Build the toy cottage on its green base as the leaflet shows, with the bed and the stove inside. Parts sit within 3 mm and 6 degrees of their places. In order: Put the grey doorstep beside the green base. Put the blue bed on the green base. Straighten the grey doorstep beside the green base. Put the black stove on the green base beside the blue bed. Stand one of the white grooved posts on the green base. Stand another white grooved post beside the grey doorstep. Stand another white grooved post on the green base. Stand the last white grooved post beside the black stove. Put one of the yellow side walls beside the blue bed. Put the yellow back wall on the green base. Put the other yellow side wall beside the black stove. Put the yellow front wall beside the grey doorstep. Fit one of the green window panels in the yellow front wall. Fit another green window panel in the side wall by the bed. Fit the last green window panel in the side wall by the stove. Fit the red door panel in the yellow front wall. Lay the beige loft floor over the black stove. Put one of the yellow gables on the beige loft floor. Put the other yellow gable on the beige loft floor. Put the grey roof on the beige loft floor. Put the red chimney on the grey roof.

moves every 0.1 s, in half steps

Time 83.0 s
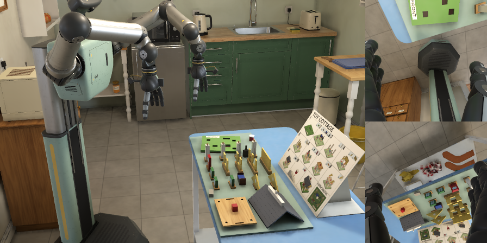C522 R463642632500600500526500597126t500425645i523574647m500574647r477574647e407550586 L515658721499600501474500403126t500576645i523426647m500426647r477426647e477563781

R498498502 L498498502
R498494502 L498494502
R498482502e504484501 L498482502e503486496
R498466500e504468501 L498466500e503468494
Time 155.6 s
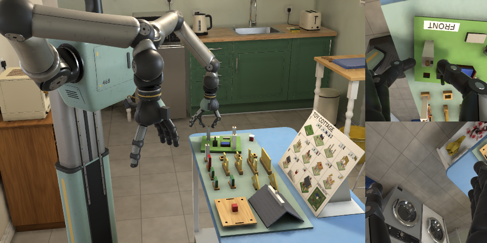C522 R476617489500600501557500582126t500425645i523574647m500574647r477574647e403528482 L526698719493600501599507488032t500526645i523407637m500476646r477411639e486569732

L495460457500494500500r500487491
L492474424500490500500i500493494r500489492e498504502
L491484393500486500500i500495496r500492493e517514497
L487486376500482500500e532524491
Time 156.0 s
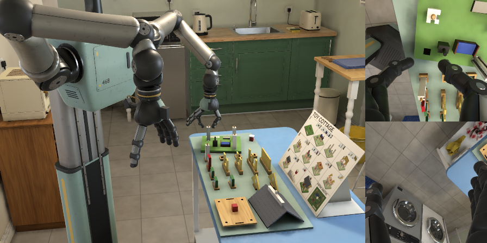C522 R476617489500600501557500582126t500425645i523574647m500574647r477574647e403528482 L525693700493600500600507497034t500527645i523398630m500475646r477400631e486569732

L486490370500482500500i500498499
L487496376500484500500r500498499
L488502395500486502500
L489506417500488502500i500499499
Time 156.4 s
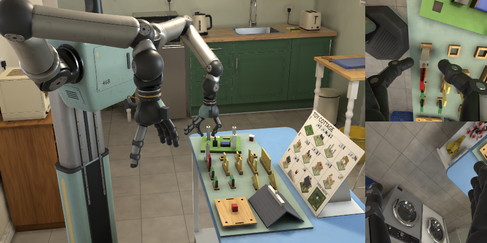C522 R476617489500600501557500582126t500425645i523574647m500574647r477574647e403528482 L523693676493600500599507509034t500527645i523399631m500475646r477397629e498575727

L492512448500492500500
L496514477
L495510493
hold
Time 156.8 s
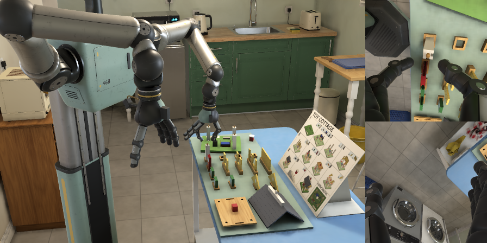C522 R476617489500600500557500582126t500425645i523574647m500574647r477574647e403528482 L522696671493600500599507511034t500527645i523399631m500475646r477397629e504577724

hold
hold
L498518500t500499500m500501500
L498538500t500496500m500505500
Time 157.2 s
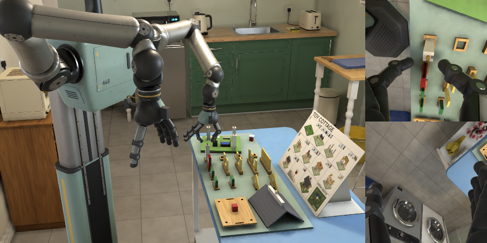C522 R476617489500600501557500582126t500425645i523574647m500574647r477574647e403528482 L522699671493600500599507511034t500527645i523399631m500475646r477397629e505578724

L500548502
L498544502t500496500
L498528500t500496500m500505500
L496514499t500496500
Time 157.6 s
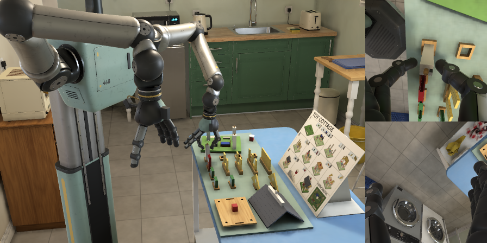C522 R476617489500600501557500582126t500425645i523574647m500574647r477574647e403528482 L522707671493600500599507511024t500522644i523399631m500481646r477397629e509581720

Lt500496500m500504500
Lt500496500m500505500
Lt500496500
Lt500496500m500505500
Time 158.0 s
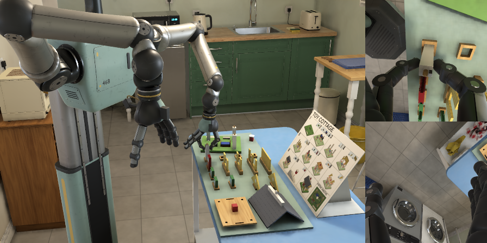C522 R476617489500600501557500582126t500425645i523574647m500574647r477574647e403528482 L522707671493600500599507511016t500518645i523399631m500485647r477397629e510581720

Lt500501500m500501500
Lt500497499i500500499m500507497r500501501
Lt500492497i500503502m500514494r500504504
Lt500487495i500506505m500519491r500506505
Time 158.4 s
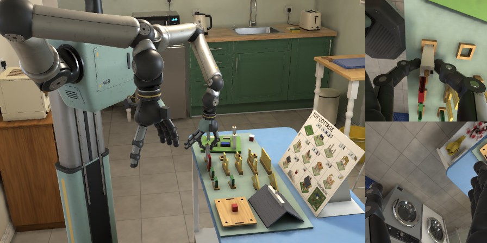C522 R476617489500600501557500582126t500425645i523574647m500574647r477574647e403528482 L522707671493600500599507511013t500518645i523403634m500487646r477399631e510581720

L498496500i500506505m500517493r500507506
L498484500i500505503r500506505
L498472502i500504503m500517493r500506505
L497462504500496500500r500507505
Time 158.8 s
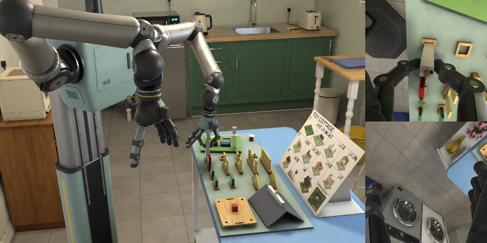C522 R476617489500600501557500582126t500425645i523574647m500574647r477574647e403528482 L522703671493600500599507511012t500517644i523409639m500487646r477407637e508580721

L497458506500488500500i500505503
L499464518500470500500i500502501
L501474533500452500500r500503502e462484524
L501482545500434500500i500502501r500503502e454486525
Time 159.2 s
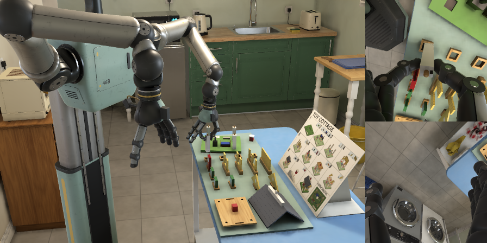C522 R476617489500600501557500582126t500425645i523574647m500574647r477574647e403528482 L523696676494600498592507538012t500517644i523412640m500487646r477411640e501576726

L502488551500422500500i500504502e454486523
L501492555500420500500e452486521
L500496553500420500500i500504502
L500502551500422500500i500504502
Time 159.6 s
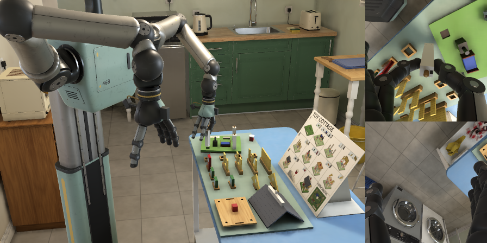C522 R476617489500600501557500582126t500425645i523574647m500574647r477574647e403529482 L523695687496600495554507584012t500517644i523417643m500487646r477413641e490573731

L502506549500424500500
L500512540500438500500i500503502
L499514532500452500500e485506506
L499516518500470498500
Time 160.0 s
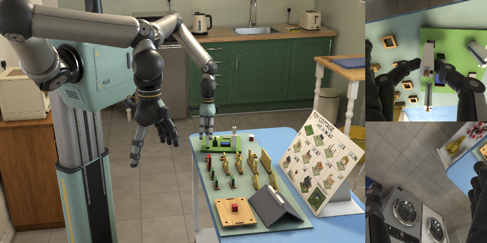C522 R476617489500600501557500582126t500425645i523574647m500574647r477574647e403528482 L524698696498600494514506599012t500517644i523419645m500487646r477413641e485572732

L499518508500488498500i500500499
hold
L498502500500500500500
Li500502501
hold
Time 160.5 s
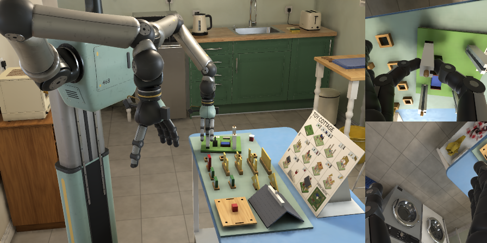C522 R476617489500600501557500582126t500425645i523574647m500574647r477574647e403528482 L524701696499600494511506599012t500517644i523420644m500487646r477413641e486573732

hold
L496500499
L496506497
L496508497
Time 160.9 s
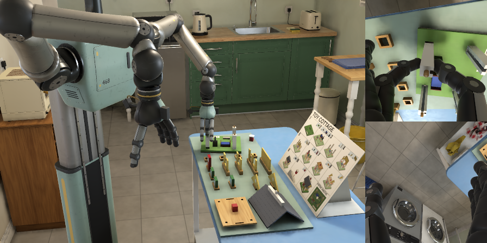C522 R476617489500600501557500582126t500425645i523574647m500574647r477574647e403528482 L524701696499600494511506599012t500517644i523422645m500487646r477413641e487573732

L498506500
L498506500
L498508500
L498508500
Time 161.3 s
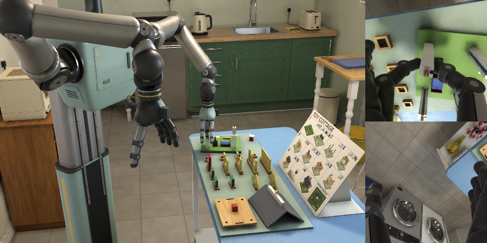C522 R476617489500600501557500582126t500425645i523574647m500574647r477574647e403528482 L524703696499600494511506599012t500517644i523422645m500487646r477413641e488574732

L496506499
L496506499
L498506500
L498504500
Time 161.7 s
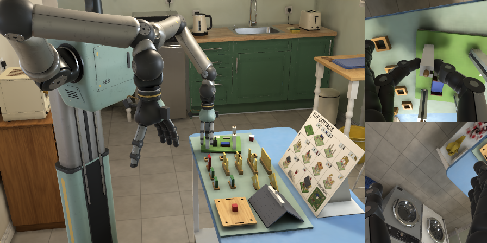C522 R476617489500600501557500582126t500425645i523574647m500574647r477574647e403528482 L524705696499600494511506599012t500517644i523422645m500487646r477413641e490574731

hold
hold
Lt500491497m500513495
L496500499t500497499m500504499
Lt500501500m500499500
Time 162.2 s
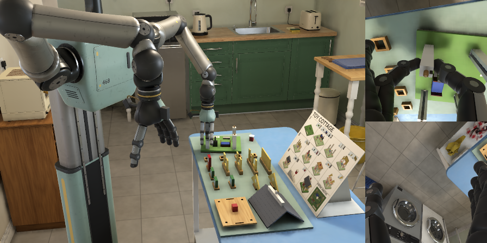C522 R476617489500600501557500582126t500425645i523574647m500574647r477574647e403528482 L524706696499600494511506599013t500517644i523422645m500486646r477413641e490574731

L498498500
L498496500t500501500
L498494500t500501500m500500499
L498484500t500503500m500498500
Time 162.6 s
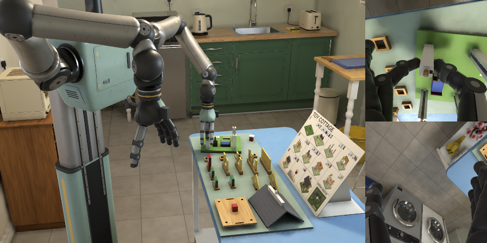C522 R476617489500600501557500582126t500425645i523574647m500574647r477574647e403528482 L524705696499600494511506599016t500519644i523422645m500485646r477413641e490574731

L498472500t500505500m500496500
L496454499m500496500
L499444496t500502500i500489494m500496500r500493495
L503456478500514500500i500486492m500497500r500492494e487496504
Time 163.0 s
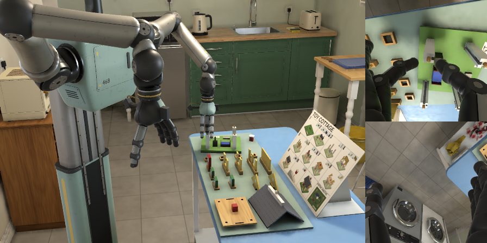C522 R476617489500600501557500582126t500425645i523574647m500574647r477574647e403528482 L524695695499600494512506599024t500523644i523418643m500481646r477411640e484571733

L511476455500530500500i500483489r500492494
L521490428500548500500i500487491r500491493
L530496410498562502500i500490493m500499500r500491493
L532500400498568502500i500493495
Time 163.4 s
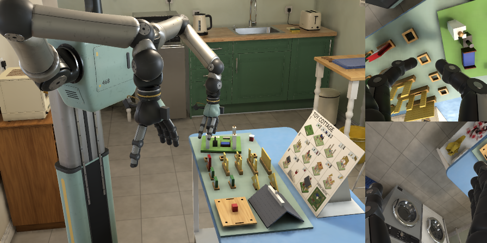C522 R476617489500600501557500582126t500425645i523574647m500574647r477574647e403528482 L530694679496600493549508587026t500523645i523402633m500479646r477400631e494574729

L530502397498570502500i500495496
L528504397498570502500
L528506397500570502500i500498498
L528508399500568502500
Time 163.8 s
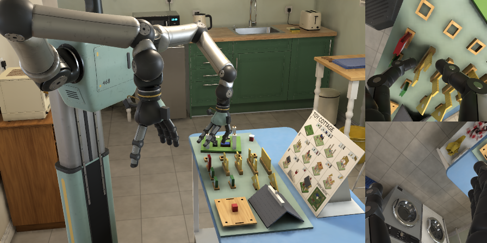C522 R476617489500600500557500582126t500425645i523574647m500574647r477574647e403528482 L537695657491600496586510550026t500523645i523398630m500479646r477398630e514581717

L530510401498566502500
L523514417500556500500e569526422
L518514438500542500500e553514433
L510514463500526500500e534512453
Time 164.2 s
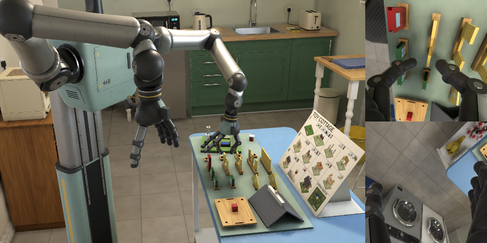C522 R476617489500600501557500582126t500425645i523574647m500574647r477574647e403528482 L542698642489599499598511516026t500523645i523398629m500479646r477398630e528587701

L502514486500512500500
L499510496
hold
hold
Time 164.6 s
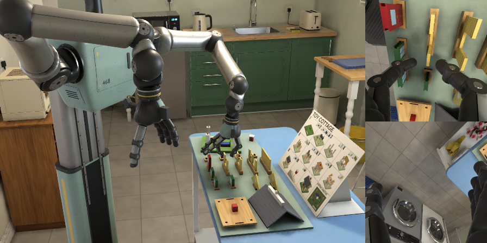C522 R476617489500600500557500582126t500425645i523574647m500574647r477574647e403528482 L542700640488599499599512511026t500523645i523398629m500479646r477398630e530588698

hold
L498506500m500501500
L498516502t500496500m500504500
L498524502
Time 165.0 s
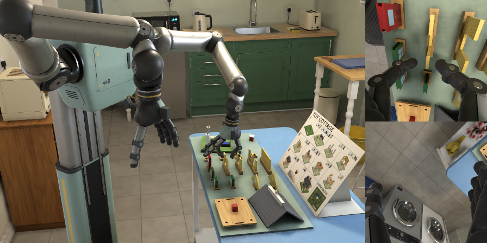C522 R476617489500600501557500582126t500425645i523574647m500574647r477574647e403528482 L542703640488599499599512511023t500522644i523398629m500481646r477398630e531589698

L498528502m500504500
L496528499t500496500m500504500
L496524499t500496500m500504500
L498516500m500504500
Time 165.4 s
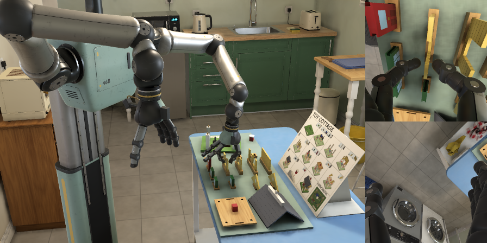C522 R476617489500600501557500582126t500425645i523574647m500574647r477574647e403528482 L542709640488599500599512511014t500517644i523398629m500485646r477398630e531592696

L498508500t500496500m500504500
Lt500496500m500504500
Lm500504500
Lt500496500m500504500
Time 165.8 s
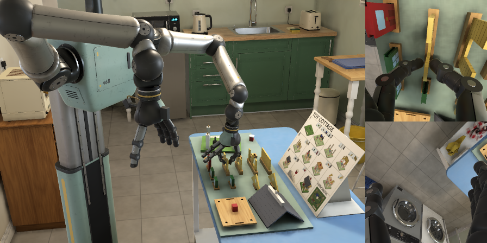C522 R476617489500600501557500582126t500425645i523574647m500574647r477574647e403528482 L542710640488599499599512511006t500514644i523398629m500489646r477398630e532592695

Lt500496500m500504500
Lm500504500
Lt500498500m500502500
Lt500497499i500501501m500507497
Lt500492496i500504504m500514493r500503503
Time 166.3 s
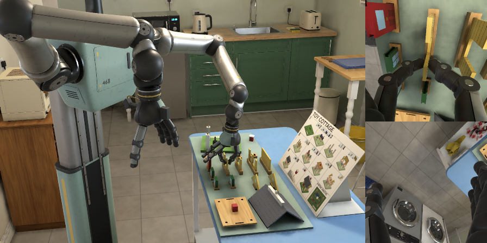C522 R476617489500600501557500582126t500425645i523574647m500574647r477574647e403528482 L542710640488599499599512511001t500511645i523398629m500492646r477398630e532592695

L498496500t500489494i500506505m500519490r500507506
L498486500i500506505m500517491r500508506
L498472500t500489495i500506505m500517491r500507506
L498458502i500506505r500506505
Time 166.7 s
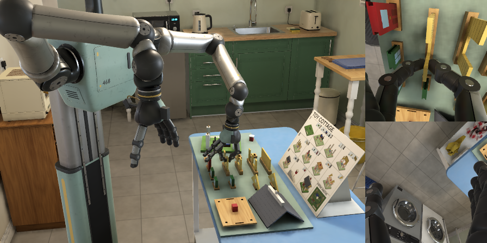C522 R476617489500600501557500582126t500425645i523574647m500574647r477574647e403528482 L542706640489599499599511511000t500510644i523404635m500493646r477406636e531591696

L499448506i500507505r500507504
L503448523500502500500r500505504
L509452544500504500500
L517452574500508500500i500504503
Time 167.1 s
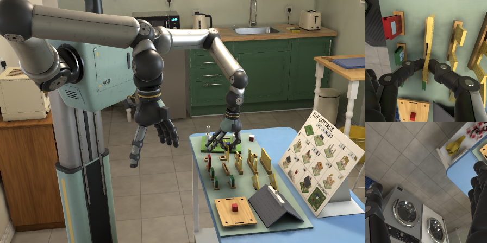C522 R476617489500600501557500582126t500425645i523574647m500574647r477574647e403528482 L544695646489599499599511509000t500510644i523411640m500493646r477414642e527586703

L522452593500510502500i500505503
L526454605500510502500
L527458610500512500500i500501500
L525462609502512500500i500501500
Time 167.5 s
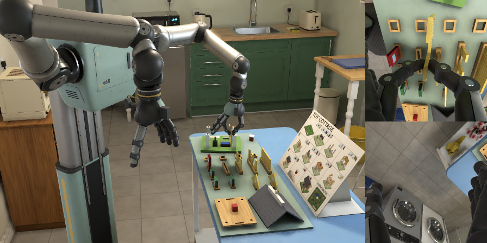C522 R476617489500600501557500582126t500425645i523574647m500574647r477574647e403528482 L550686669488599500599512500000t500510644i523415642m500493646r477414642e516581716

L526466607502512500500i500502501
L526472605502510500500i500504502
L525480601500510500500
L519490584500508500500
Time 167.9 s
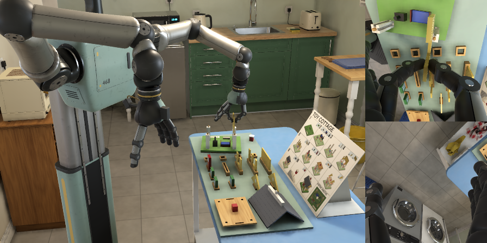C522 R476617489500600501557500582126t500425645i523574647m500574647r477574647e403528482 L556681692487599501599513493000t500510644i523418644m500493646r477414642e507578722

L514500565502506500500i500503501
L507510535502504500500
L502514512
L498508502i500502501
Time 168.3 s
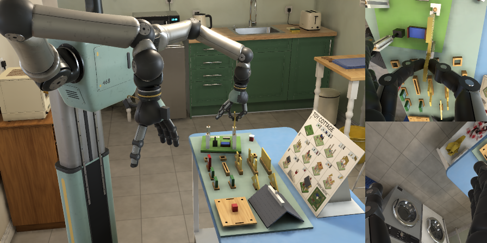C522 R476617489500600501557500582126t500425645i523574647m500574647r477574647e403528482 L558683699487599501599514490000t500510644i523421645m500493646r477414642e507578722

hold
hold
hold
L498500500
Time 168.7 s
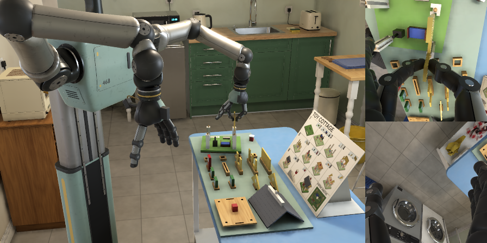C522 R476617489500600501557500582126t500425645i523574647m500574647r477574647e403528482 L558683699487599502599513490000t500510644i523422645m500493646r477414642e507578722

L498504500502500498500
L496506499
L494508499
L496508499
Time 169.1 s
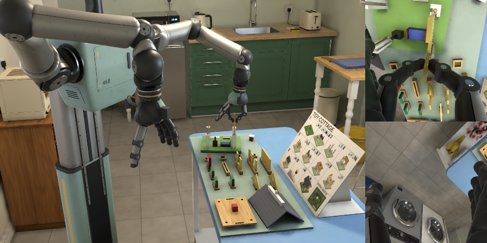C522 R476617489500600501557500582126t500425645i523574647m500574647r477574647e403528482 L557685699487599503599513490000t500510644i523423645m500493646r477414642e507578722

L498508500
L498508500
L496508499
L496508499
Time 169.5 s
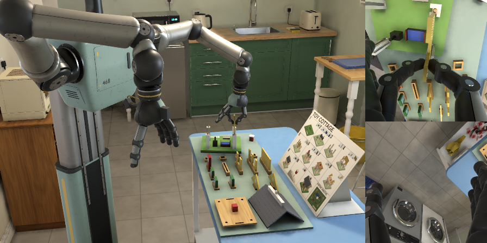C522 R476617489500600501557500582126t500425645i523574647m500574647r477574647e403528482 L557688699487599503599513490000t500510644i523423645m500493646r477414642e508578721

L498508500
L498508500
hold
L496500499
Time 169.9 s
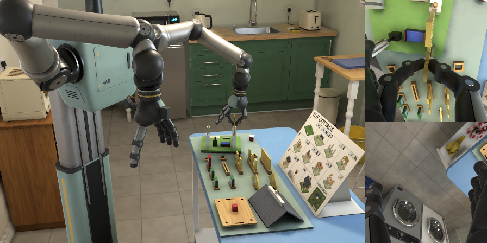C522 R476617489500600501557500582126t500425645i523574647m500574647r477574647e403528482 L557689699487599503599513490000t500510644i523423645m500493646r477414642e509579721

hold
hold
L498488500
L498476500
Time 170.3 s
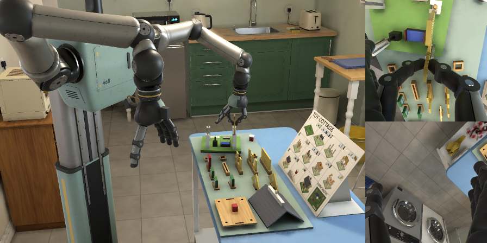C522 R476617489500600501557500582126t500425645i523574647m500574647r477574647e403528482 L557688699487599503599513491000t500510644i523423645m500493646r477414642e509578721

L496472499e493502505
L496474497e495504503
L496482499e500504500
hold
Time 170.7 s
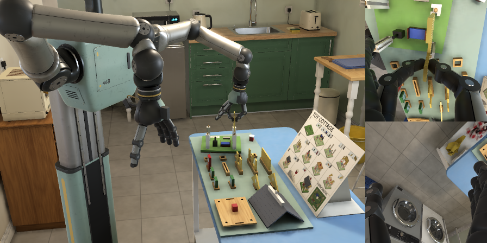C522 R476617489500600500557500582126t500425645i523574647m500574647r477574647e403528482 L557683699487599503599513490000t500510644i523423645m500493646r477414642e507578722

hold
hold
hold
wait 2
L498502500498500500500
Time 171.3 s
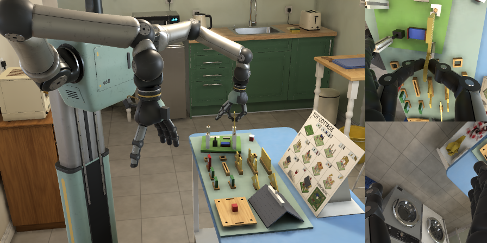C522 R476617489500600501557500582126t500425645i523574647m500574647r477574647e403528482 L557684699487599503599513490000t500510644i523423645m500493646r477414642e507578722

L498506500496500499500
L498508500496500499500
L496508501
L496508499
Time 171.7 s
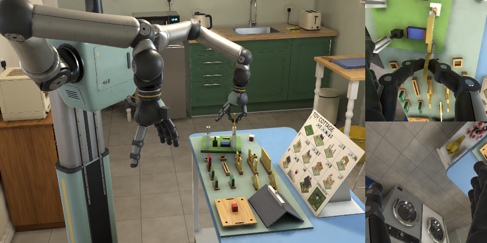C522 R476617489500600501557500582126t500425645i523574647m500574647r477574647e403528482 L557686699487599500599513490000t500510644i523423645m500493646r477414642e507579722

L498508500
L498508500
L498508500
L498508500
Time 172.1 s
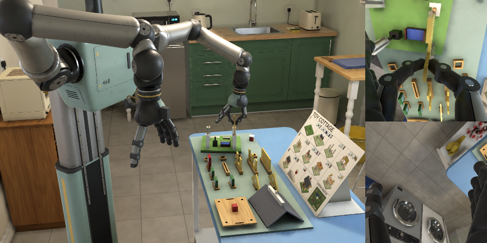C522 R476617489500600501557500582126t500425645i523574647m500574647r477574647e403528482 L557688699487599500599513490000t500510644i523423645m500493646r477414642e508579722

L496506499
hold
hold
L498498500
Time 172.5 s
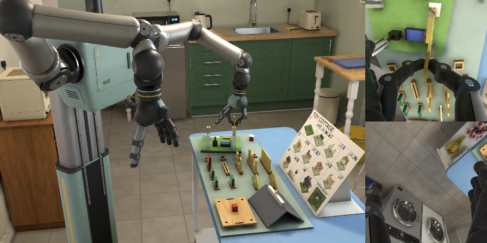C522 R476617489500600501557500582126t500425645i523574647m500574647r477574647e403528482 L557689699487599500599513490000t500510644i523423645m500493646r477414642e508579722

hold
hold
L496510497
L496522499
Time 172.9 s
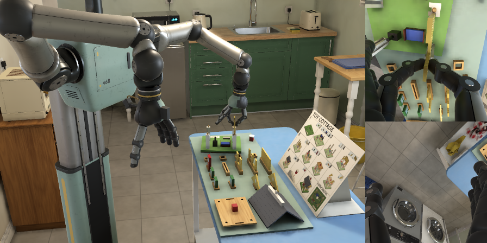C522 R476617489500600501557500582126t500425645i523574647m500574647r477574647e403528482 L557690699487599500599513490000t500510644i523423645m500493646r477414642e508579721

L498532500
L498536500
L498538500
L496536499500500500500
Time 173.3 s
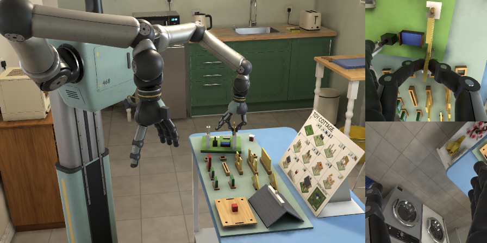C522 R476617489500600501557500582126t500425645i523574647m500574647r477574647e403528482 L557698699487599500599513490000t500510644i523423645m500493646r477414642e512581719

L496532499
L496528499
L498520500
L498512500
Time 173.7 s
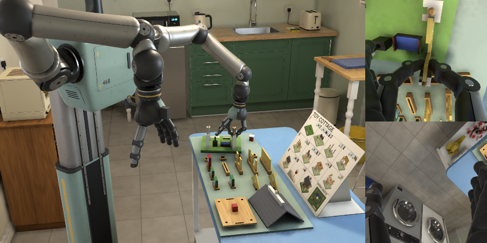C522 R476617489500600501557500582126t500425645i523574647m500574647r477574647e403528482 L557705699487599500599513490000t500510644i523423645m500493646r477414642e515583716

L496504499
hold
L498498500
hold
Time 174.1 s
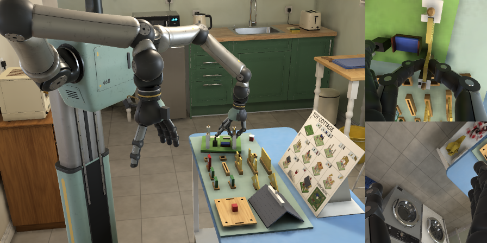C522 R476617489500600501557500582126t500425645i523574647m500574647r477574647e403528482 L557706699487599500599513490000t500510644i523423645m500493646r477414642e515583716

hold
Lt500491496m500513494
Lt500497499m500504498r500499500
Lt500501500m500499500
hold
L496496499t500501500
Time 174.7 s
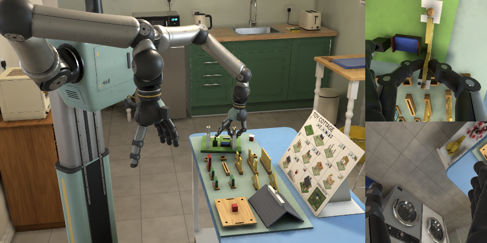C522 R476617489500600501557500582126t500425645i523574647m500574647r477574647e403528482 L557706699487599500599513490002t500511644i523423645m500491646r477414642e515583716

L496494499t500501500m500500499
L498484500t500503500i500498499m500497500r500499500
L498470500t500508500i500491495m500491500r500494496
L498452500t500510500i500485491m500490500r500490493
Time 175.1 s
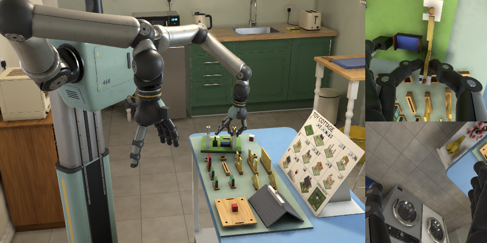C522 R476617489500600501557500582126t500425645i523574647m500574647r477574647e403528482 L557703699487599500599513490008t500514644i523421644m500489646r477411640e513582717

L501444496t500507501i500483490m500493501r500494496
L509456479500498500500t500503501i500484490r500490492
L523474457500494500500i500489492r500492493
L543488430502490500500i500493494r500494495
